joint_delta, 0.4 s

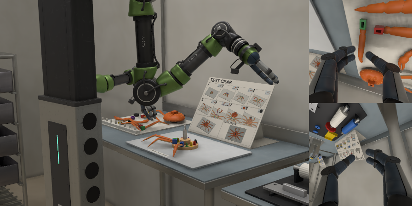R joints 50 -6 138 -40 -84 -92, 314 -603 1229, 46 -54 -71, 72 70 -6, 25, tips 0 -21 145, 12 20 147, -12 21 147. L joints -1 -3 98 -22 -75 -96, 510 209 949, 20 -31 -93, 29 93 -24, 23, tips 0 21 145, 12 -20 147, -12 -20 147. Torso joints 816. Base. Camera -1042 -1391 1436, 69 70 -18, 71 -71 -2

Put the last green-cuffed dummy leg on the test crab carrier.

Rt500500499i500500500m500500500 L491510446492538527500t500499500i500500500m500501500 B500500500
